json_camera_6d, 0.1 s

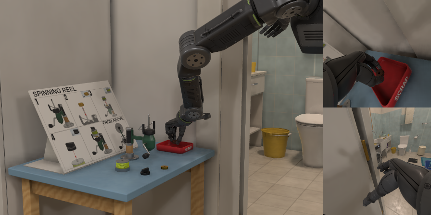R 400 -298 1745, -70 61 36, 33 -17 93, 81, tips 13 -10 103, 18 89 104, 3 90 105, -11 90 102, -24 88 86. L 54 129 1739, -12 94 33, 52 34 -78, 17, tips 13 -25 104, 20 -54 105, 5 -54 105, -9 -35 47, -18 -35 43. Base. Camera 437, 0 -99 -16
{"right": {"position": [0.400, -0.298, 1.745], "rotation": [-0.627, -0.774, 0.084, 0.333, -0.169, 0.928], "gripper": 0.081, "thumb": [0.013, -0.010, 0.103], "index": [0.018, 0.089, 0.104], "middle": [0.003, 0.090, 0.105], "ring": [-0.011, 0.090, 0.102], "little": [-0.024, 0.088, 0.086]}, "left": {"position": [0.054, 0.129, 1.739], "rotation": [0.843, -0.083, 0.531, 0.524, 0.343, -0.780], "gripper": 0.017, "thumb": [0.013, -0.025, 0.104], "index": [0.020, -0.054, 0.105], "middle": [0.005, -0.054, 0.105], "ring": [-0.009, -0.035, 0.047], "little": [-0.018, -0.035, 0.043]}, "base": [0.000, 0.000, 0.000]}

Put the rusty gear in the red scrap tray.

{"right": {"position": [0.400, -0.298, 1.744], "rotation": [-0.626, -0.775, 0.083, 0.333, -0.170, 0.928], "gripper": 0.081, "thumb": [0.013, -0.010, 0.103], "index": [0.018, 0.089, 0.104], "middle": [0.003, 0.090, 0.105], "ring": [-0.011, 0.090, 0.102], "little": [-0.024, 0.088, 0.086]}, "left": {"position": [0.054, 0.146, 1.742], "rotation": [0.843, -0.080, 0.532, 0.526, 0.336, -0.782], "gripper": 0.002, "thumb": [0.014, -0.036, 0.101], "index": [0.019, -0.048, 0.103], "middle": [0.005, -0.050, 0.103], "ring": [-0.009, -0.035, 0.047], "little": [-0.018, -0.035, 0.042]}, "base": [0.000, 0.000, 0.000]}
